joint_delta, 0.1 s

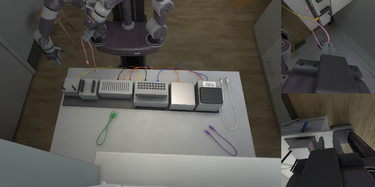R joints 53 -1 26 113 0 42 33, 242 -433 117, 0 0 -100, -100 -7 0, 30. L joints -60 -10 7 102 1 40 114, 270 -175 375, 33 -58 -74, 70 -38 61, 3. Torso joints 626. Base. Camera 914 141 1139, -41 -3 -91, -4 100 -2

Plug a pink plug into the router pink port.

L500500500500500500500498 B500500500
